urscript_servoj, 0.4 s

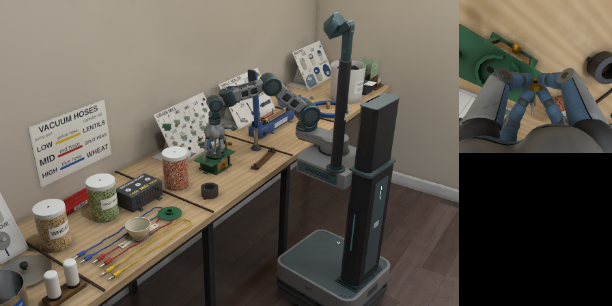R joints -7 -51 42 69 0 67 -27, 483 434 131, 1 2 -100, 8 100 2, 15, tips 0 -17 157, 17 0 157, 0 17 157, -16 0 157. Torso joints 582. Base. Camera -1193 2016 1280, 63 -63 -45, -71 -70 -1
servoj([-0.1200, -0.8922, 0.7340, 1.2114, -0.0051, 1.1754, -0.4768])
rq_move(231)
set_thumb([0.000, -0.017, 0.157])
set_index([0.017, 0.000, 0.157])
set_middle([0.000, 0.017, 0.157])
set_ring([-0.016, 0.000, 0.157])
set_torso([0.582])
set_base([0.000, 0.000, 0.0000])

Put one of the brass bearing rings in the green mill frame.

servoj([0.0574, -1.2536, 0.4986, 1.6113, 0.0787, 0.8521, -0.4409])
rq_move(254)
set_thumb([0.000, -0.009, 0.153])
set_index([0.004, 0.000, 0.150])
set_middle([0.000, 0.006, 0.151])
set_ring([-0.003, 0.000, 0.150])
